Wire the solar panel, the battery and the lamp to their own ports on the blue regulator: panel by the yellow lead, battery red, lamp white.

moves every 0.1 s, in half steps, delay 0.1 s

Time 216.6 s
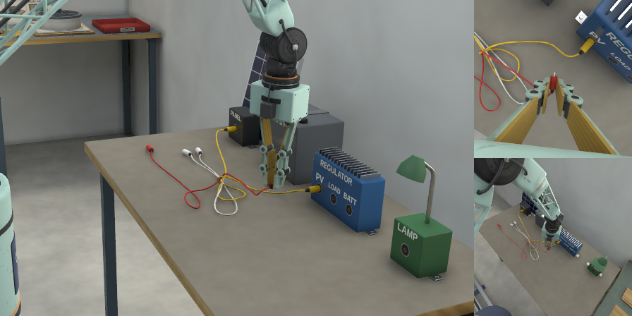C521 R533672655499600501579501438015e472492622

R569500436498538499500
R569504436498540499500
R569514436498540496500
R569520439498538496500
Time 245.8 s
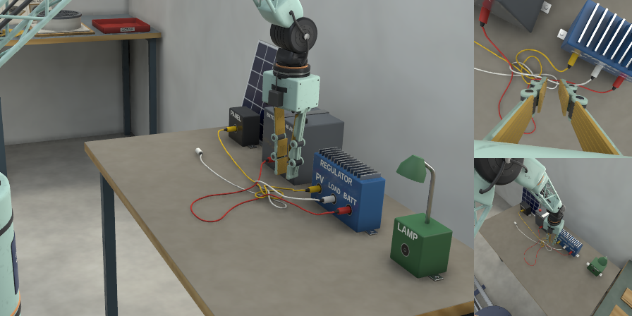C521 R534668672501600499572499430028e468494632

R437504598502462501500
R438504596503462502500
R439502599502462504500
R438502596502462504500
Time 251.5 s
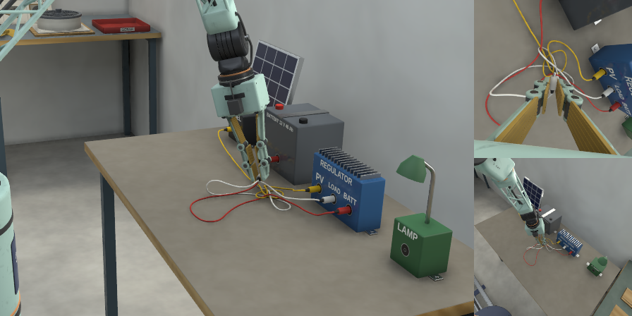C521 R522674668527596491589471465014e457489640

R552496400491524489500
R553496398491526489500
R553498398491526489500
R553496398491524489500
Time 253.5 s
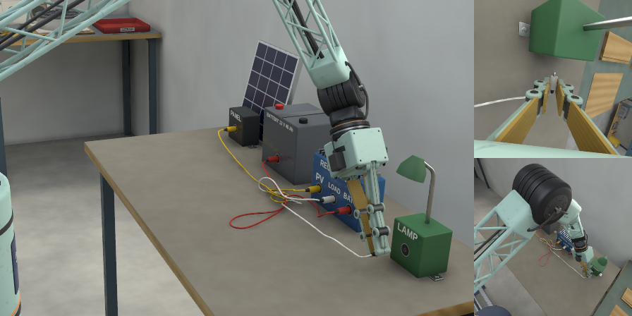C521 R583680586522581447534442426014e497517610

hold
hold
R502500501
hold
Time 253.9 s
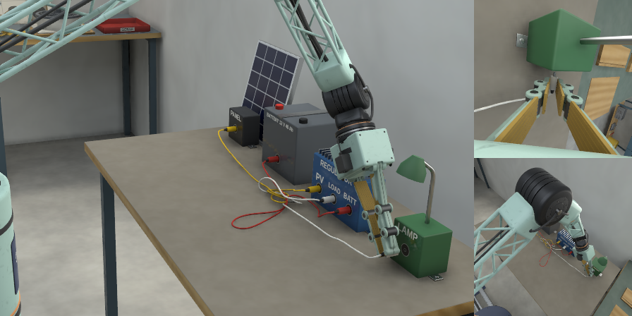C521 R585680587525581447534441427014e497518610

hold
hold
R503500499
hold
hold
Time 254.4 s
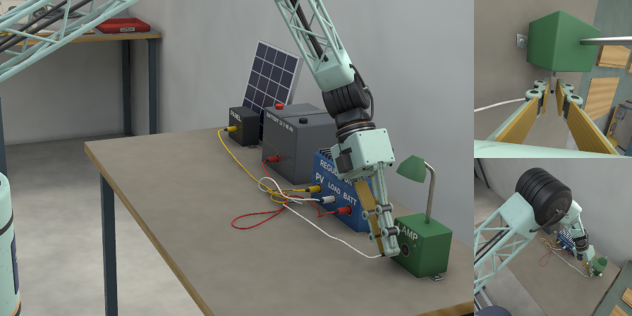C521 R586680587525581447534441427014e497518610

hold
R505500503
R510500507
R514500507
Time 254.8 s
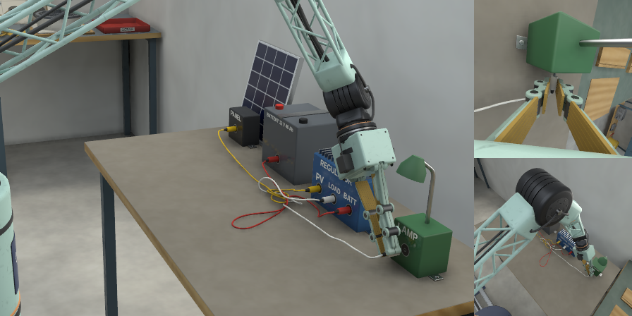C521 R587680588525581447534441427014e498518611

R514500505
R514500505
R513498506
R514500507
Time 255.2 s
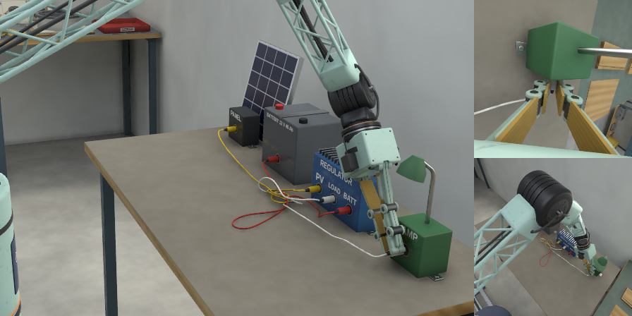C521 R589680589524581446534441427014e499520611

R516500509
R519500508
R519500508
hold
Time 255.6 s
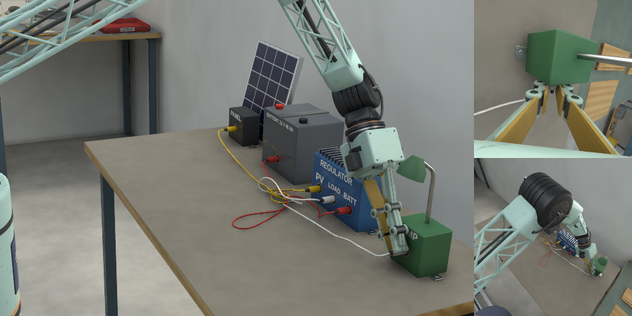C521 R591680589523581446534441426014e499522612

hold
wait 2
R506500502
R498500499
R497500498
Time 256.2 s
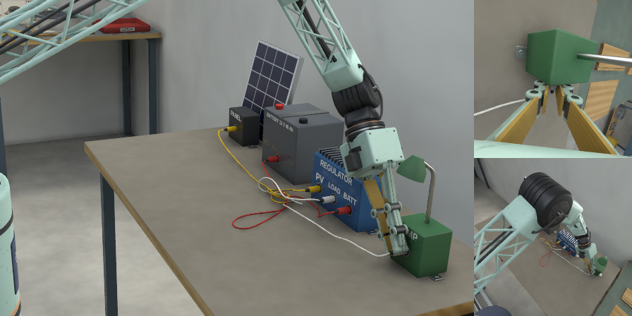C521 R591680589525581446534441427014e499521611

hold
hold
hold
hold
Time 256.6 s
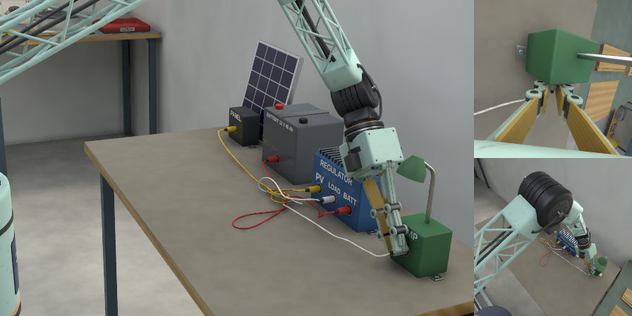C521 R591680589525581447534441427014e499520611

R497500501500500500513
hold
hold
R498500499
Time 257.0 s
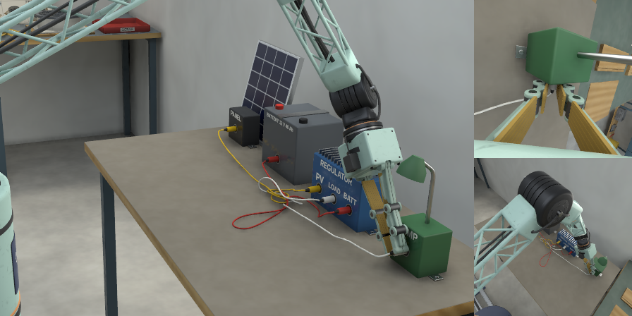C521 R590680589525581447534441427028e499520611

hold
hold
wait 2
R487480508
R468458514
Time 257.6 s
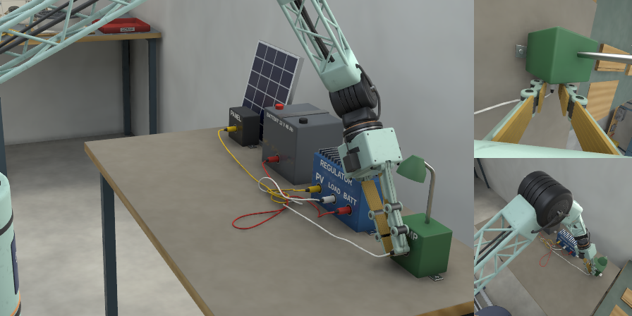C521 R589680589525581447534441427028e498519611

R444438515
R428438506501500503540
R416438498501502503540
R412438493501502503540
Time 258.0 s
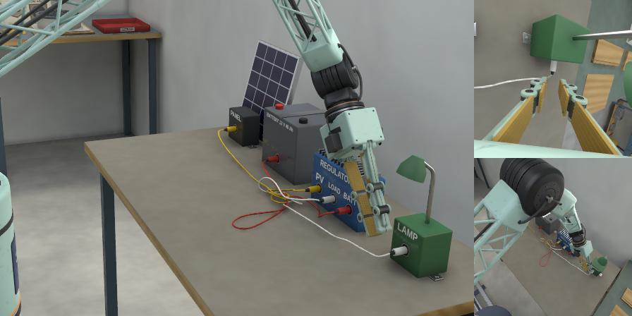C521 R576667591526581447534441427037e487504612

R412442490501502503540
R416446491499502504530
R428452492
R443464495
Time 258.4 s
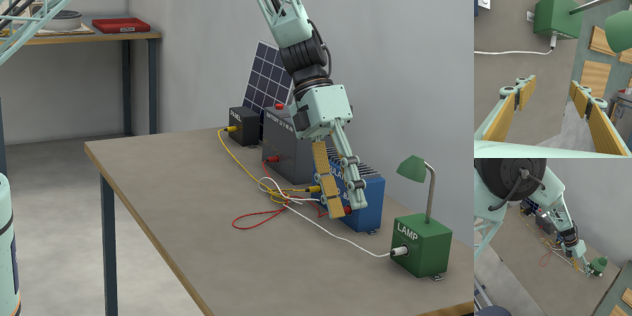C521 R559655590527581448534441427080e475489610

R466480496498504503500
R487494498
hold
hold
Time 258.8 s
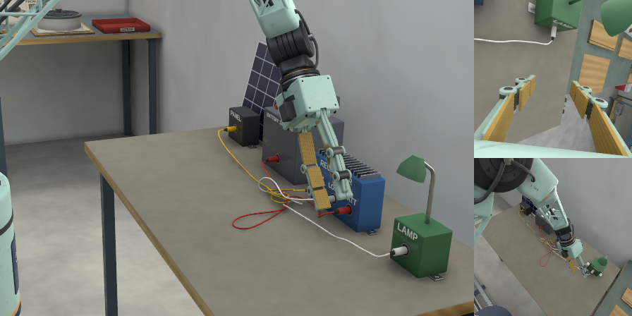C521 R554653589526581447534441427080e472486610

hold
hold
hold
hold
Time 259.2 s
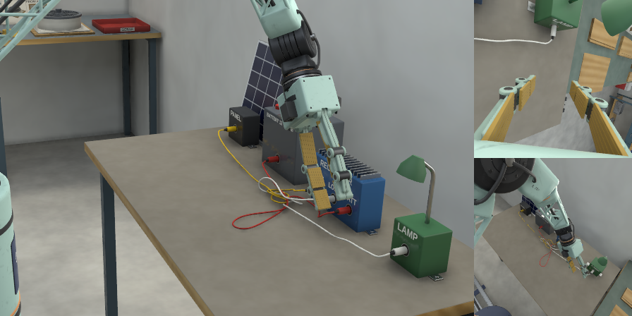C521 R554653589525581447534441427080e472487610

hold
hold
hold
hold
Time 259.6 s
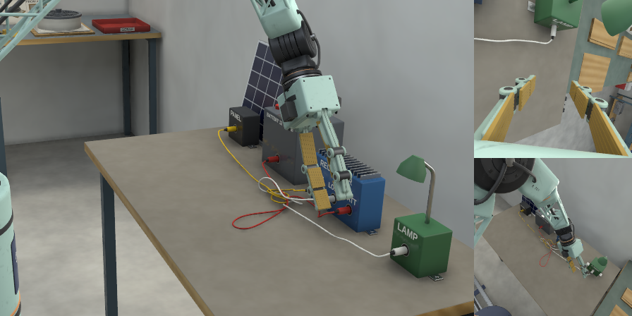C521 R554653589525581447534441427080e472487610

hold
hold
hold
hold
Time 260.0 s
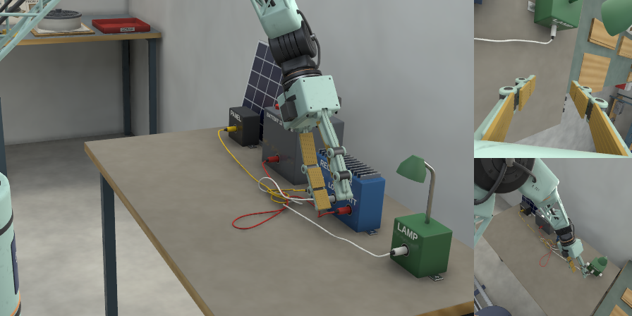C521 R554653589525581447534441427080e472487610

done
